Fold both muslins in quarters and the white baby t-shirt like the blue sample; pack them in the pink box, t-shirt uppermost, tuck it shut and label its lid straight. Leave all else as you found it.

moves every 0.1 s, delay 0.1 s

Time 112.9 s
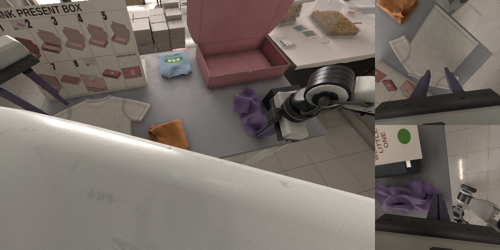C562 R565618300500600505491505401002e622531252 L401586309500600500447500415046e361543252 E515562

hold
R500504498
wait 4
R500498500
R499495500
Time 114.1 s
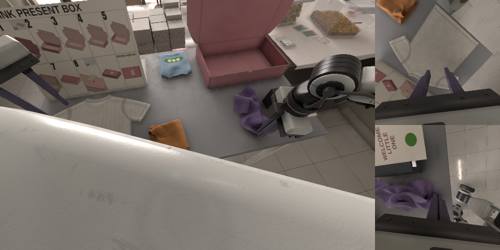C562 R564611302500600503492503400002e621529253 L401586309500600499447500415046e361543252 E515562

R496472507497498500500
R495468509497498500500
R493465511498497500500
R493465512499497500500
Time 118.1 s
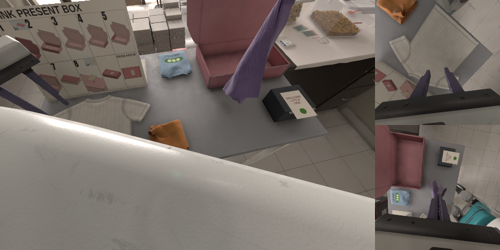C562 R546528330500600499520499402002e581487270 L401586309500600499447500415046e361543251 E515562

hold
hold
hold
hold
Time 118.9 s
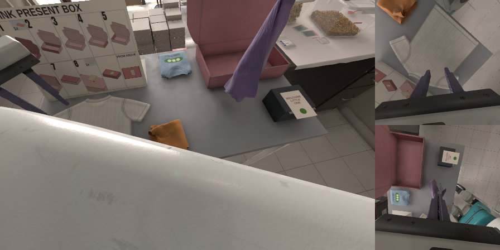C562 R546528330500600499520499402002e581487270 L401586309500600499447500415046e361543251 E515562

hold
hold
hold
hold
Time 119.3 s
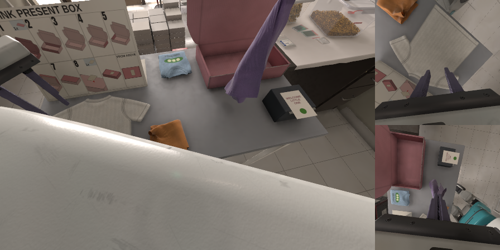C562 R546528330500600499520499402002e581487270 L401586309500600499447500415046e361543251 E515562

hold
hold
hold
hold
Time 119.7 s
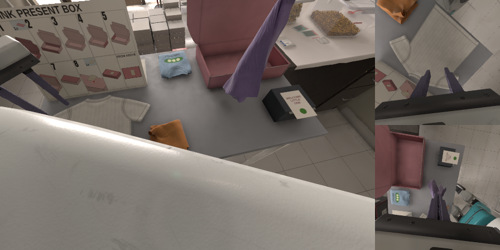C562 R546528330500600499520499402002e581487270 L401586309500600499447500415046e361543251 E515562

hold
hold
hold
hold
hold
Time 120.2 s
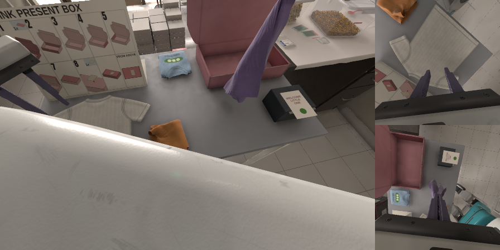C562 R546528330500600499520499402002e581487270 L401586309500600499447500415046e361543251 E515562

hold
hold
hold
hold
hold
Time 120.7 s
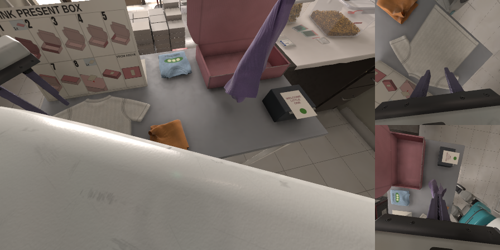C562 R546528330500600499520499402002e581487270 L401586309500600499447500415046e361543251 E515562

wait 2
L501500500500500500497
R500500500500501500500 L502500501
R500500500500502500500 L504500501500499499500e499495500
R500500500500503500500 L506500502500498498500e499494500
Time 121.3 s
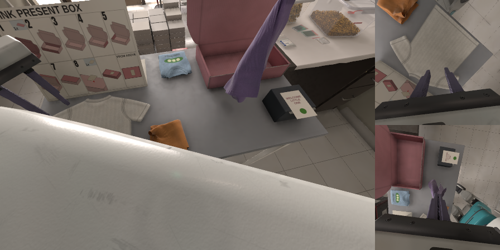C562 R546528330500600499518499402002e581487270 L402586310501600499447500415046e361542252 E515562

R500500500500505500500 L508499503500498498500
R500500500500506500500 L509499504500498497500
R500500500500507500500 L512499504501497497500
R500500500500508500500 L514499504501497496500
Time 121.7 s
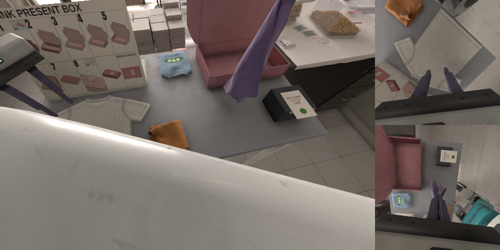C562 R546528330500600499509499400002e581487270 L407585311504600500451502413043e361541254 E515562

R500500500500509500500 L516499505500496496500
R500500500500510500500 L518499506500496495500
R500500500500512500500 L520498507501495495500
R500499500500513500500 L521498507501494494500
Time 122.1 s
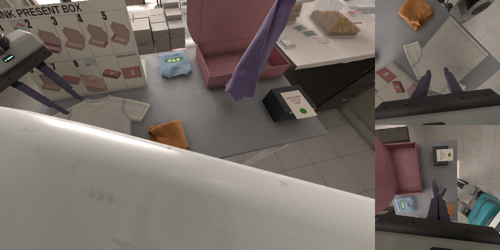C562 R546528330500600499493499400002e581486270 L414585314511599501457506410043e361539257 E515562

R500499500500514500500 L523498507501495493500
R500500500500515500500 L525499508501494493500
R500500500501516500500 L526499508501494493500
R500500500501517500500 L527498509501494492500
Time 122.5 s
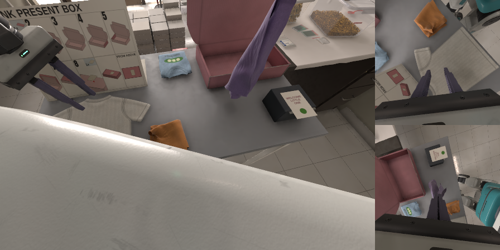C562 R546528330500600500471500404002e581485269 L425584317521598503466511407043e362537261 E515562

R500500500500517500500 L527498509501493492500
R500500500500517500500 L526498508501493492500
R500500500500517500500 L526498508501493492500
R500499500500517500500 L526498508501493492500
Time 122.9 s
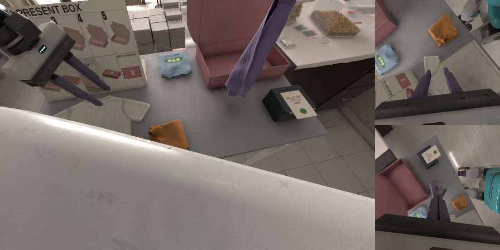C562 R546528330500600500447500415002e581484268 L437583320532595507477515404043e363536265 E515562

R500500500500517500500e497495497 L526498507501493493500
R500500500500517500500 L526498507501494493500
R500500500500516500500 L525499507501494492500
R500500500500516500500 L525499507501493492500
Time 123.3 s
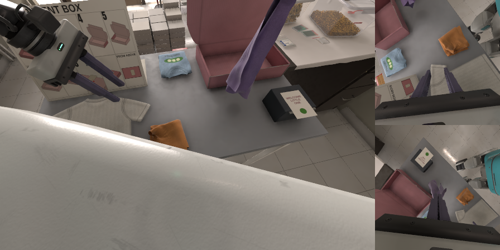C562 R546528330500600500427500432001e580483267 L449583323541590512489518402043e363534269 E515562

R500500500500517500500 L525499506501493492500
R500500500501517500500 L525499505501493492500
R500500500501517500500 L524498506501493492500
R500500500500517500500 L524498506501494492500
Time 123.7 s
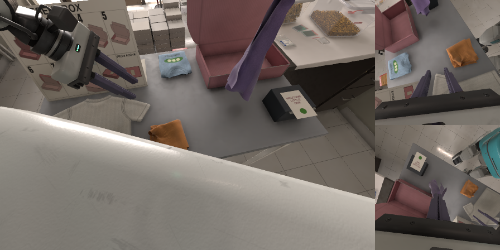C562 R546528330500600501412500453001e580482266 L460582326550585518502519402043e364533272 E515562

R500500500500516500500 L524499505501495492500
R500500500500516500500 L523499505500496491500
R500500500500517500500 L523499505500496490500
R500499500500517500500 L523499505500497489500
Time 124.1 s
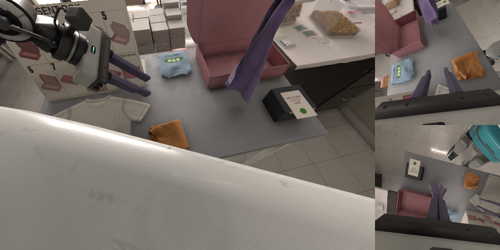C562 R546528330500600500403500477001e579481266 L470582328559577522512518402043e366532275 E515562

R500499500500517500500 L523500505501498489500
R500500500500517500500 L522499505501498489500
R500501500500517500500e496496497 L523499504500497489500
R500500500500516500500 L523499504500497489500e504499507
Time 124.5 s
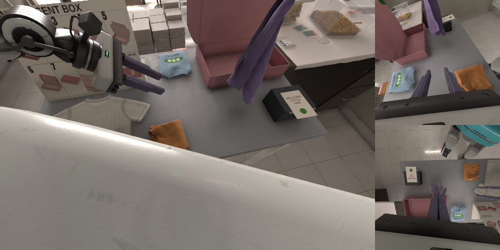C562 R546528330500600500400500503001e578480265 L481581330571567524518516403043e367533278 E515562

R500499500500516500500 L522499504500498489500e504498508
R500500500500517500500 L522499505501498490500e506498510
R500501500500517501500 L521500505501497490500e506499512
R500500500500517501500 L521499504500497489500
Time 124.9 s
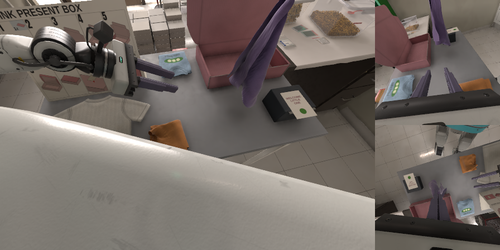C562 R546528330500600500404500529001e577478264 L491581332579554527524513404043e369532283 E515562

R500499500500517500500 L521500503500497489500
R500500500500516500500 L521500503500497490500
R500500500500516500500 L520499503500498490500
R500500500500516500500 L520499502501498490500
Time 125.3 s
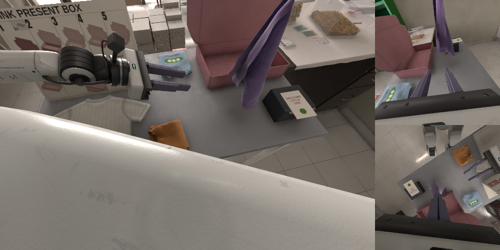C562 R546528330500600500415499552001e576477263 L500581333586541530529508405043e373535289 E515562

R500500500500515500500 L518500502501498490500
R500500500500513500500 L516500502500498491500
R500500500500512500500 L514500502500498492500
R500500500500511500500 L512500502500498493500
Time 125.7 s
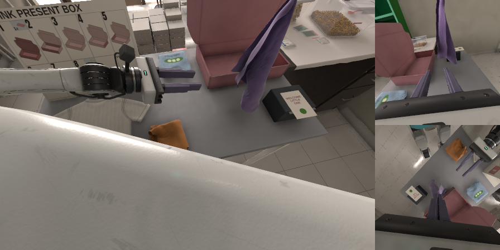C562 R546528330500600501427499569001e575477263 L508581334590529532532504406043e376547291 E515562

R500500500500510500500 L511500502500498494500
R500500500500509500500 L510500502500498495500
R500500500500507500500 L508500501500499495500
R500500500500506500500 L507500500500499496500
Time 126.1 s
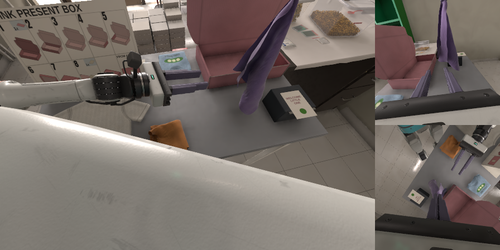C562 R546528330500600501437499578001e575476262 L512581334591522534535501406043e378557291 E515562

R500500500500505500500 L506500500500499497500
R500500500500504500500 L504500501500499497500
R500499500500503500500 L503500501
L502500500
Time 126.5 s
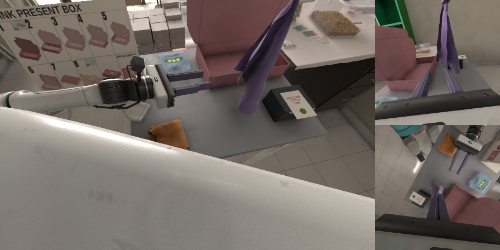C562 R546528330500600501442499582001e575476262 L514581334592518535536500407043e380563289 E515562

R500500500
hold
hold
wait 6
L501500501500500500485e501506498
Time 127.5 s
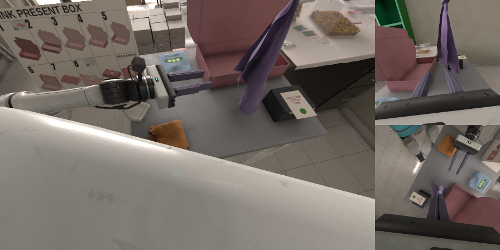C562 R546528330500600501442499582001e575476262 L514581334592518535536500407043e380563290 E515562

L502499502500501499500
L504499502500503499500
L506497503501504500500
L508497505500505500500
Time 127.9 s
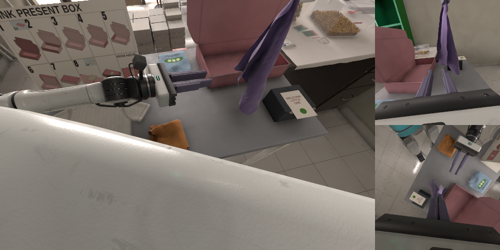C562 R546528330500600501442499582001e575476262 L516580335593517532533500405028e382562292 E515562

L509496506500506499500
L510495507501507499500
L512495507501507499500
L513495507500507499500
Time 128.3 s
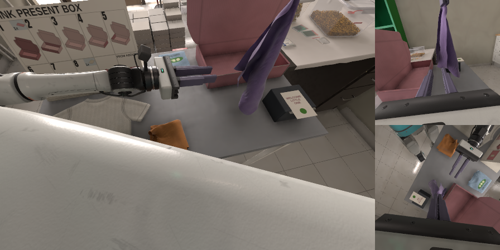C562 R546528330500600501442499582001e575476262 L521578338596515523523500403028e386553301 E515562

L513496506500507500500e516470523
L512496505500507500500e517471521
L512497505500507499500e518477518
L513498504500508499500e519483516
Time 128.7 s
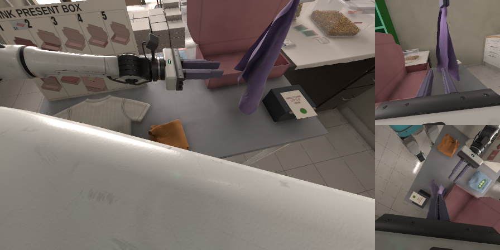C562 R546528330500600501442499582001e574476262 L526576341598514512512500401028e393542310 E515562

L514499503501507500500e518485514
L514500502e516491511
L514499502500501500500
L514499502
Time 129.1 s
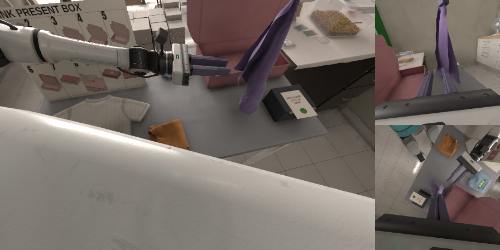C562 R546528330500600501442499582001e574476262 L533576342599514505505500400028e400538315 E515562

L514499502
L513500501
L512500501
L510500500
